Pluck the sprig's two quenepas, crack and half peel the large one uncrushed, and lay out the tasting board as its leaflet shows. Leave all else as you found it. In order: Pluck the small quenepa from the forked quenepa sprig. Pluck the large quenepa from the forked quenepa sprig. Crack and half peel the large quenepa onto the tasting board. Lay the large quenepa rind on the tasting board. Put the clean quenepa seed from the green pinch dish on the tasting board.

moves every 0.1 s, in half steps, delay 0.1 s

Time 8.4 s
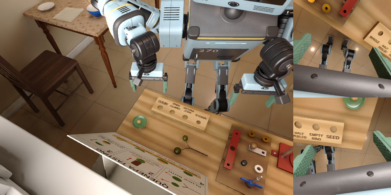C552 R494644369500600500401500512110e457580436 L582640344500600500401500512110e656599362

hold
R500496500 L500494500e500506497
R500484500e503480503 L500482500e496514493
R501468501e505464506 L499468501e492512491
R501456501e507456507 L500456500497500500500e489502494
R500446500e510454507 L500448500e487494495
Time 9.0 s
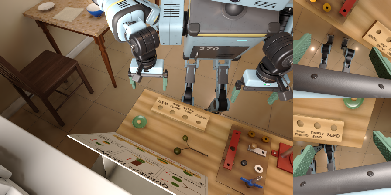C552 R494638369500600500401500512110e458575437 L582634344500600500401500512110e655601361

R500454500500500500500e505458506 L500456500e490488498
R500460500e504460504 L500460500e492482500
R499462499e504460504 L500460500e492480500
R500462500e504460504 L500462500e492482500
R500464500e503460503 L500464500e493480501
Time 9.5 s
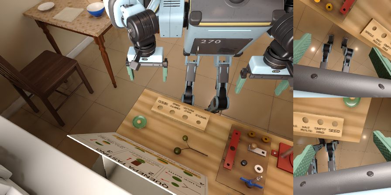C552 R494627369500600500401500512110e460564438 L582623344500600499401500512110e652597361

R500462500e503458503 L499462499e491478502
R500458500e506456503 L499458499e489480502
R500464500e504458502 L500464500e491482502
R500476500e501462499 L500478500e498480504
R500492497
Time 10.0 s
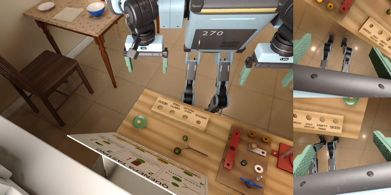C552 R494616369500600500401500512110e461552438 L582612344500600499401500513110e650591361

L500502497503500500500
hold
hold
hold
hold
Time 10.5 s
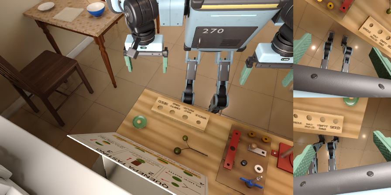C552 R494615368500600500401500512110e461550438 L582612344500600501401500513110e650590361

B504501492
B511503477
B519504460
R499502496 L499502496 B526505447
B530506439
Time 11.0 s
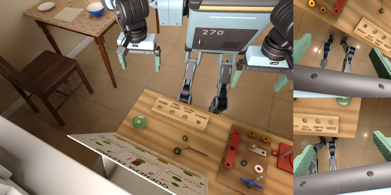C552 R486615371500600500402500521110e460549442 L572611339500600500402500521110e643590353

B532506435
B532506436
B528505442
B522504452
B516503466
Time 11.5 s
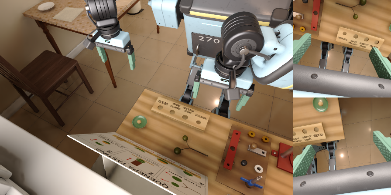C552 R466616380500600500410500543110e457550455 L541612329500600501410500543110e614590326

L501498504499500501500 B508502484
hold
hold
hold
hold
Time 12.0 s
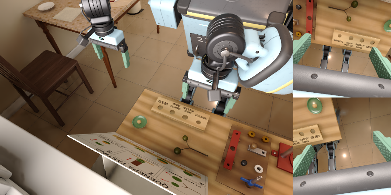C552 R462615383500600500412500547110e456550459 L536611329500600500412500547110e605590320

hold
hold
hold
hold
R499500501
R494500503500502500500
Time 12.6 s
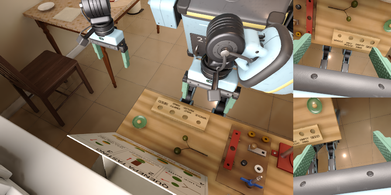C552 R462615383500600500412500547110e456550459 L535612328500600500412500547110e605590320

R488498508499504501500
R482496513497508503500
R478496518497510503500
R472498523496512501500
R468500527494516503500
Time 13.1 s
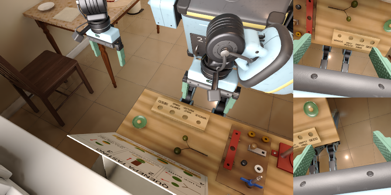C552 R458615386499600498415500553110e456551463 L535612328500600500412500547110e605590320

R465500533494518503500
R463500537494518503500
R462504538491520502500
R463510540491522502500
R466516540492522500500
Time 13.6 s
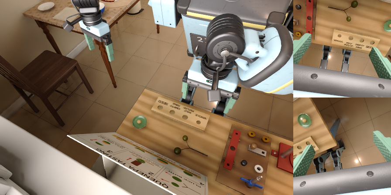C552 R448615396495600491426502567110e453557476 L535612328500600500412500547110e605590320

R469520537490522498500
R473524533490522498500
R478532529490520498500
R484538521489518497500
R493544510489516494500
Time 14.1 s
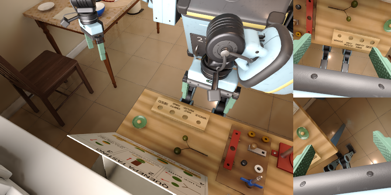C552 R440622405495598483441511580110e450573490 L535612328500600500412500547110e605590320

R500552500489514494500
R509558486490510493500
R521562473490506493500
R533566462492500494500e484592474
R543564449490494495500e482614457
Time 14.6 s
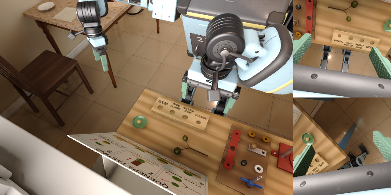C552 R443638402499596473450523584110e446594493 L535612328500600500412500547110e605590320

R552560438493490495500e484594441
R568556424493484498500e485580427
R580552424493482501500e490570422
R581538428493480504500e493552425
R586528429491476505500e496544416
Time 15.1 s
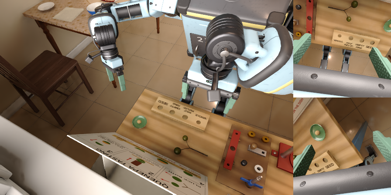C552 R460653384505594467441530575110e442619477 L535612328500600500412500547110e605590320

R592518429490476507500e501536412
R595510432488474511500e505526408
R597504437487472512500e508514408
R599500445488472514500e509506407
R595494450487474515500e514496409
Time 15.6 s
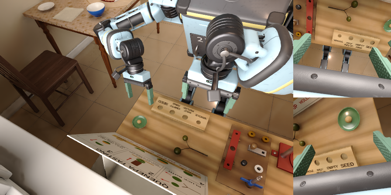C552 R486657365506591459421529554110e442628452 L535612328500600500412500547110e605590320

R592492458487474515500e518488413
R588490465488474516500e517482419
R583490472487474518500e522480423
R576490479487476518500e523476430
R570492484488476516500e522472436
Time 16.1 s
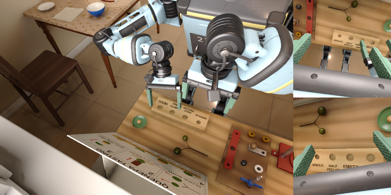C552 R511654355502586449407520530110e447624428 L535612328500600500412500547110e605590320

R563492488489478515500e521472443
R556494492489480515500e522472450
R547494495489482515500e520472457
R540496496491484514500e520474463
R533498500493488510500e518478470
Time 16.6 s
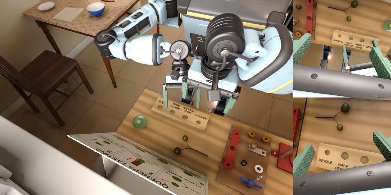C552 R526653352500580441401507509110e453617413 L535612328500600500412500547110e605590320

R527498500494490508500e515480475
R520500501495492507500e512486481
R514498501497494506500e509488486
R508500500498496504500e507492490
hold
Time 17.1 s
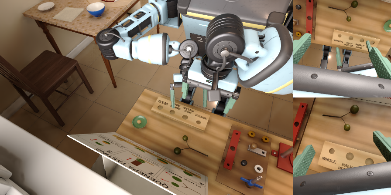C552 R532652352499577437400500501110e457612406 L535611328500600500412500547110e605590320

hold
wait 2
L500502500500502500500
L499508499500506500500
L497516494500512503500e510502496
L496522493501520504500e514504495
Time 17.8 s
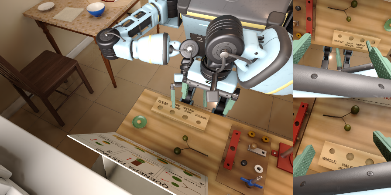C552 R532652352499577437400500501110e458611406 L535613328500600500413500550110e605590320

L495528491501526504500e514508495
L496536490501530504500e514504495
L496544487500534506500e523508492
L496546487500540508500e523506492
L498554486501544507500e523512492
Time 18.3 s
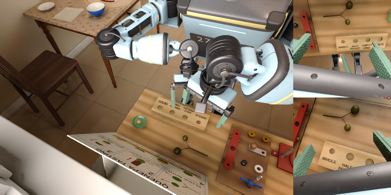C552 R532653352499578437400500501110e458611406 L534623325495600501431495572110e610592319

L501556486500548508500e526510493
L503562486500550508500e529512493
L506562486498550510500e531512493
L509564486498550510500e531514493
L510564488498550510500e530512494
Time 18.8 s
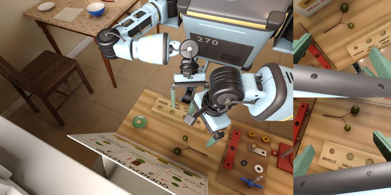C552 R532652352499577437400500501110e458611406 L535639321488599505472492596110e617595317

L512560489497550511500e528510496
L513560491497548511500e534510496
L517558492497544511500e530510497
L516550494495540510500e526510498
L514544495495536510500e526508498
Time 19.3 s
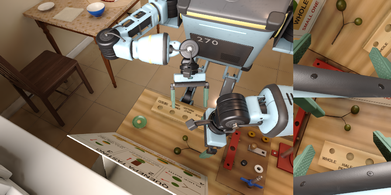C552 R532652352499577437400500501110e458611406 L538655318481598509517495598110e625598315

L516544499497530508500e523510498
L514532498498526507500e518506499
L511524498497520506500e516504499
L507520499498514504500e510504499
L506512500500508503500
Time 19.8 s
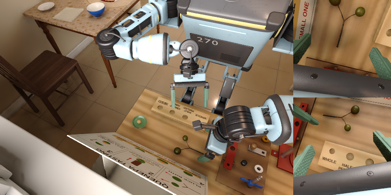C552 R532653352499578437400500501110e458611406 L542665318477597511542500591110e631600315

hold
hold
hold
R500500500 L500506500500500500460
L500512500500500500460
L499518499500500500460
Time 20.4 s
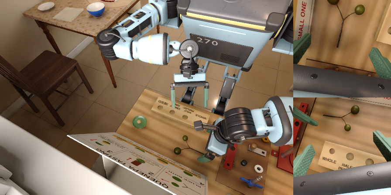C552 R532652352499577437400500501110e458612405 L542667317476597512544500590107e632601315

L499522499500500500460
L500526500499500499460
L500526500500500500460
L499526499500500500471
R500500500500500500460 L499526499
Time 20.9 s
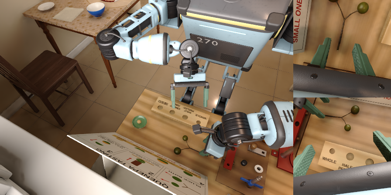C552 R532652352499577437400500501110e458612405 L542673317477597511544500590034e631604315

R501504499500500500460 L499528499
R500508497500500500460 L499526499
R499516493500500500460 L499524499e496506501
R499522490500500500460 L500526500e496506501
R500526489 L500524500
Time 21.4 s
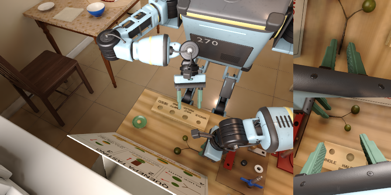C552 R532654351499577437400500501057e458613405 L542680317477597511544500590020e630608315

R501526486 L500522500
R499526487 L500514500
R499528487 L500510500500500500480
R500528489 L500506500
R499526487
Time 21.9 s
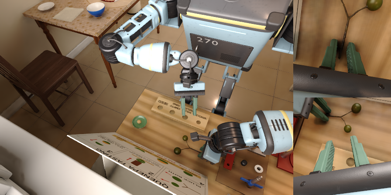C552 R532661348499577437400500501031e459617405 L542685317477597511544500590013e629610315

R499526487
R499528487e503510500
R502528487499498499500e503508500
R502526487 L501504501500504500500
R500526489 L501504501500510500500
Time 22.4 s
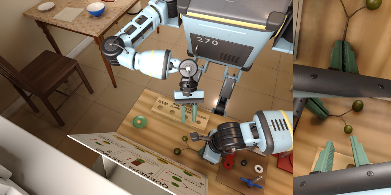C552 R532669344500577436400500500031e460621406 L542685317477597511544500590003e629610315

R499528487 L501502501501514499500
R501528486 L500502500501520499500
R499524487 L500502500500522500500
R500520492 L500502500500518500500
R499514493 L500502500500514500500
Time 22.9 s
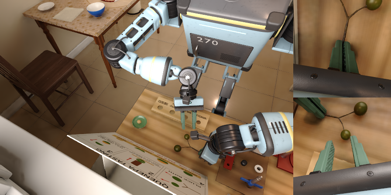C552 R532676341500577436400500500031e461625406 L542685317479597515557500582003e628611315

hold
hold
hold
R500506494
R500514489
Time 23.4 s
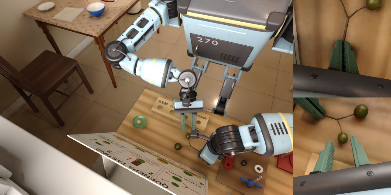C552 R532678340500577436400500500031e462626406 L542685317480597516562500579003e627611315

R498520483500502500500
R498522480500502500497e509504492
R499520482
R499514487500500500497
R500510494
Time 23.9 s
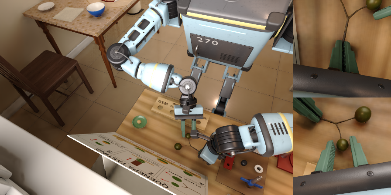C552 R532684335499577436400500501025e464628404 L542685317480597516562500579003e627611315

R499504496500500500497
hold
R499500499500500500497
hold
R500500500500500500497
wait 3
R501498504
R500488508
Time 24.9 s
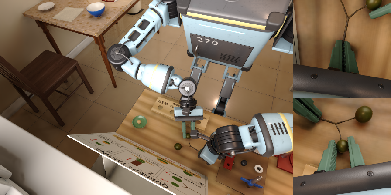C552 R532685335500577437400500501022e464629404 L542685317480597516561500579003e627611315

R500478511
R502466511501498501500
R509462513506492503500
R522470524515482505500e498458486
R535480533524472505500
